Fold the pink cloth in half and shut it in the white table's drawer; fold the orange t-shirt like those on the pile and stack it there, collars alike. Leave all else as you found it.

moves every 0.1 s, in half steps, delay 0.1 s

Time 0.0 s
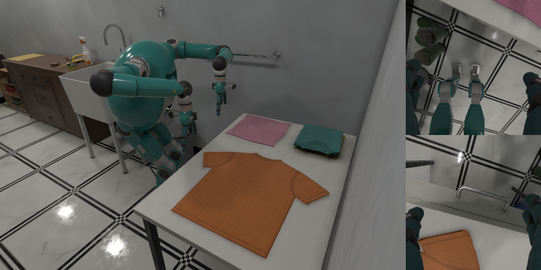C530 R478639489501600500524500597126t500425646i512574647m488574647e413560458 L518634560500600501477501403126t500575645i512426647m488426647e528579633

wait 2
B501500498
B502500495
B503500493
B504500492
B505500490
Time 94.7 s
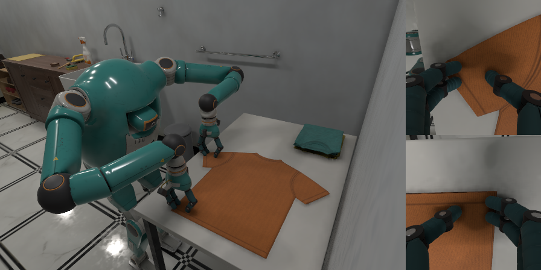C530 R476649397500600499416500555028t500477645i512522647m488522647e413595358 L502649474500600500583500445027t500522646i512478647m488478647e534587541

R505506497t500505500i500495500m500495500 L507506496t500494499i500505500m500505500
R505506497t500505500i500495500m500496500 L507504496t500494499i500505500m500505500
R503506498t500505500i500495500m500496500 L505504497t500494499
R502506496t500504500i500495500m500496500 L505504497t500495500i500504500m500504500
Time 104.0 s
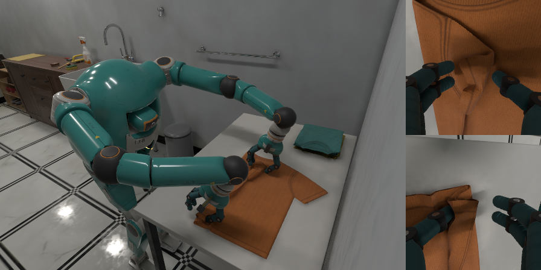C530 R492645386461589526426454549048t500467645i512533647m488532647e442586372 L548645443474595518579531448048t500533645i512468646m488468647e526584496

R500502504485500476500t500492501 L490496504486500481500
R499502506483500475500t500494501 L489496502485500479500
R500502507483500475500t500497501 L491498501485500479500
R501500506484500474500t500501500 L491498501485500479500
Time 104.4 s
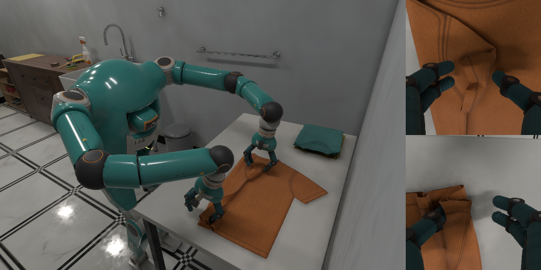C530 R493645387479597513419476553056t500460647i512533647m488532647e432584365 L547645443491599506583511445048t500533645i512468646m488468647e532584511

R501498506484500474500t500505499 L494498501485500479500
R499498506484500474500t500506499 L496500500485500479500
R499500506484500474500t500506499 L496502500485498479500
R500500504484500474500 L494500499483500480500
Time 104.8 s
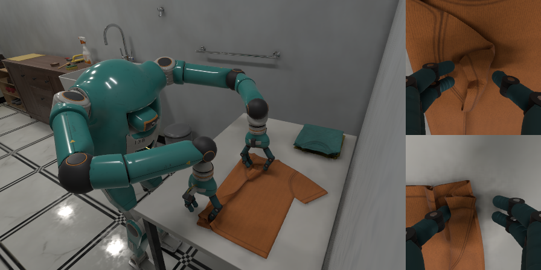C530 R493645388496600502417495555051t500464646i512533647m488532647e427583362 L546645443506600496583493445048t500533645i512468646m488468647e534584518

R503500505486500478500 L496500498487500482500
R504500502489500481500e484492493 L500504496490500487500
R508502498490500483500 L505506492493500493500
R511502495492500486500 L508506490497500495500
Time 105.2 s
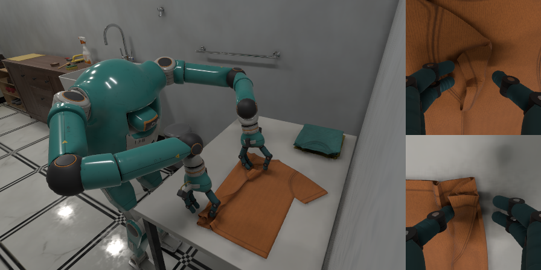C530 R494645389512599492417514555049t500467645i512533647m488532647e422582359 L546645442518598488582478446048t500533645i512468646m488468647e534584523

R511506495495500491500 L511506491
R512502493 L513502490499500498500
R514502492499500498500 L515500491
R514500492 L515500491
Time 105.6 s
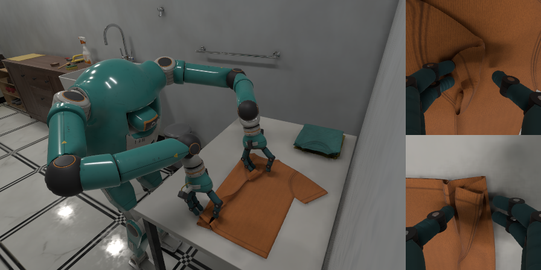C530 R497646387517598489418520554048t500467645i512533647m488532647e421582359 L548646440520597487581476447048t500533645i512468646m488468647e534585522

R514500492 L516500488499500498500
R514500492 L516500488
R513500490499500498500 L519500489
R513500490 L519500489
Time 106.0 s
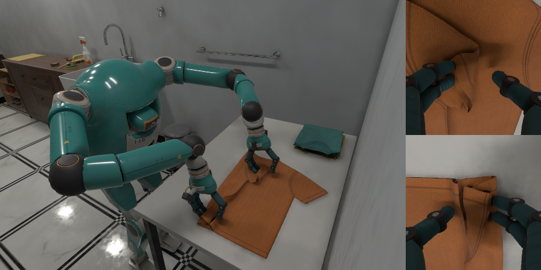C530 R500646385518598489418521554048t500467645i512533647m488532647e423583360 L552646438520597486581475447048t500533645i512468646m488468647e534585520

R515502491 L518500487
R515502491 L518500487
R514500492 L520500487499500498500
R513500490 L519502486
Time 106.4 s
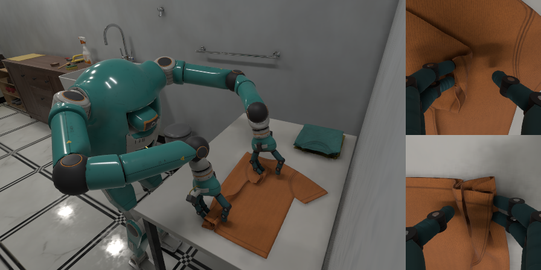C530 R503646383518598488419522554048t500467645i512533647m488532647e424583360 L556646435521597486581475447048t500533645i512468646m488468647e533585517

R514500492499500498500 L519502486
R515500491 L519500489
R515500491 L519500489499500498500
R513500490 L518500487
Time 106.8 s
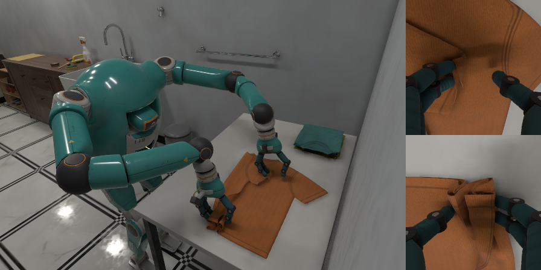C530 R506646381519597488419522554049t500467645i512533647m488532647e426583361 L560646432521597486581475447048t500533645i512468646m488468647e532585514

R514500492 L518500487
R514500492499500498500 L518500487
R514500492 L519500489
R513502490 L517500490499500498500
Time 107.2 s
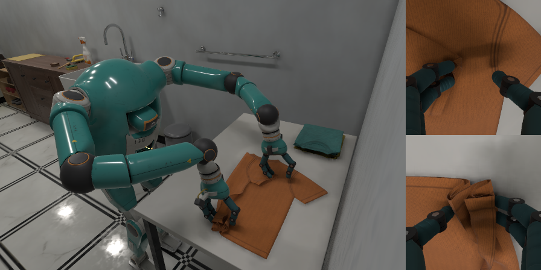C530 R509646379519597488419523554049t500467645i512533647m488532647e428584362 L565646429521597485581474447048t500533645i512468646m488468647e531585509

R512502493 L515500491
R510500494 L515500491
R510500494499500498500 L515500491
R511498491 L513500490499500498500
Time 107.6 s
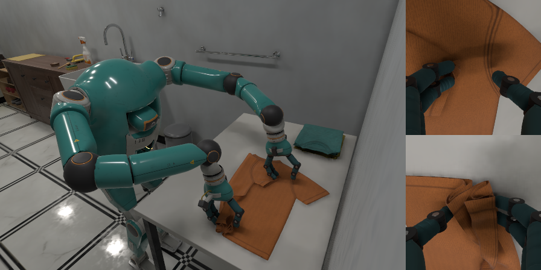C530 R512646378520597488419523554049t500467645i512533647m488532647e429584363 L568646427522596485581473447048t500533645i512468646m488468647e530585507

R509494492 L511494491
R510486494 L510486494
R509478495 L510478494
R509472495 L510472494
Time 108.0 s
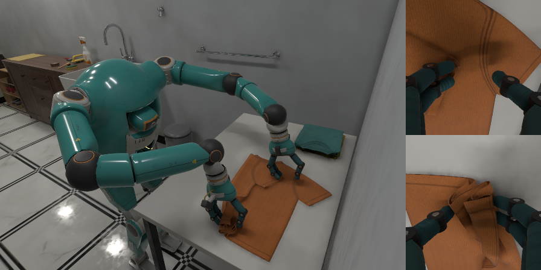C530 R514644376520597487419524554049t500467645i512533647m488532647e430583364 L570644426523596485580473447048t500533645i512468646m488468647e530584504

R507470493 L509468495
R506474494 L504472495
R505478497 L505480497
R503486498 L503486498
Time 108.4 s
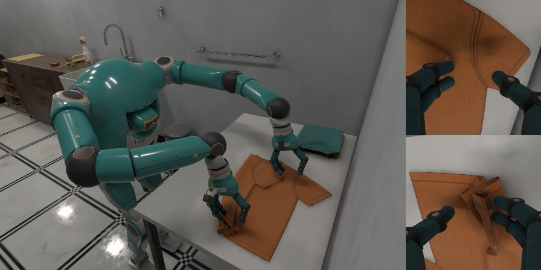C530 R515638375520597487419524554048t500467645i512533647m488532647e431580364 L572638425522596484580473447048t500533645i512468646m488468647e529581503

R503492498 L502492499
hold
hold
L500500500
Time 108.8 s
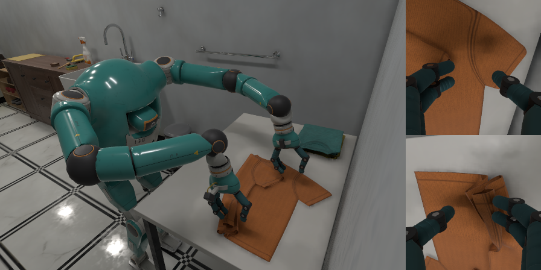C530 R516636375520597487419524554048t500467645i512533647m488532647e432579364 L572636424523596485580473447048t500533645i512468646m488468647e529580502

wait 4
R498500501500498500500t500498500i500501500m500502500
R495500503499496498500t500490500i500510500m500510500
R492500502498494497500t500484500i500515500m500516500
R492500502497490495500i500514500
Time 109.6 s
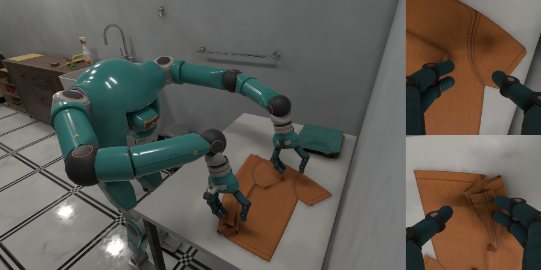C530 R515636375521597487418525552058t500462645i512537647m488537647e431580364 L572636424523596485580473447048t500533645i512468646m488468647e529580502

R492500502496486493500
R492502502496484493500
R492502502496484490500
R495502503496484490500
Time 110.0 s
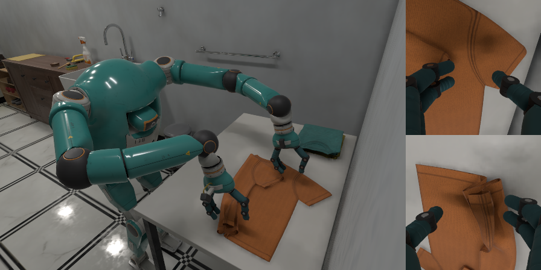C530 R514636376527595487415531542080t500451645i512548647m488548647e427580361 L572636424523596484580473447048t500533645i512468646m488468647e529580502

R496500500498484492500
R498500501496484493500
R498502501496482493500
R498504501498482492500
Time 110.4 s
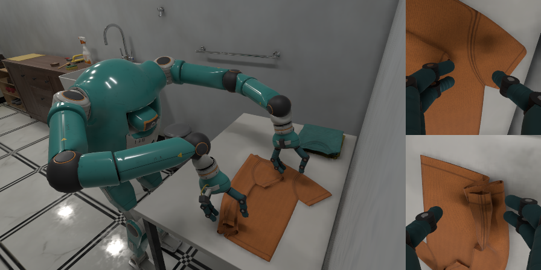C530 R513637376535593487412537531080t500451645i512548647m488548647e423580359 L572636424523596485580473447048t500533645i512468646m488468647e529580502

R500508500498484492500
R506512501498484492500
R508518502499484494500
R511520503499488494500e497506499
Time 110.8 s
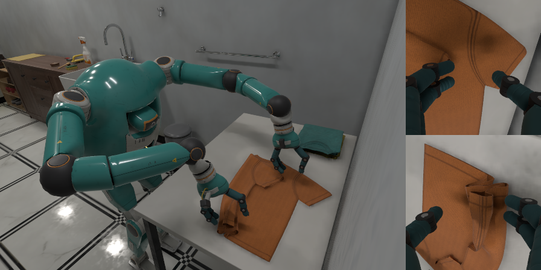C530 R514639376541591491411542519080t500451645i512548647m488548647e419581358 L572636424523596485580473447048t500533645i512468646m488468647e529580502

R510516501500492496500
R507510500501494497500
hold
hold
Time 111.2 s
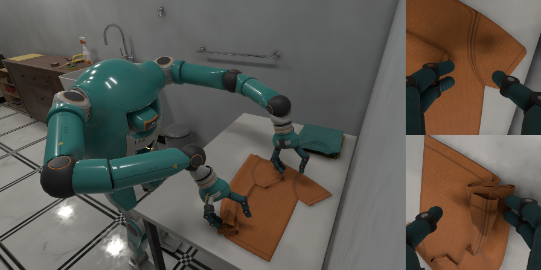C530 R515642376544589493412545513080t500451645i512548647m488548647e419583358 L572636424523596485580473447048t500533645i512468646m488468647e529580502

hold
R500502500
hold
R503504501
R503504501
hold
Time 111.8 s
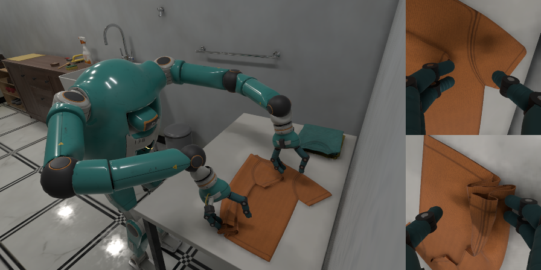C530 R516642376544589493412545513080t500451645i512548647m488548647e419583358 L572636424523596485580473447048t500533645i512468646m488468647e529580502

R500504500
R502504499
R502504499
R502504499
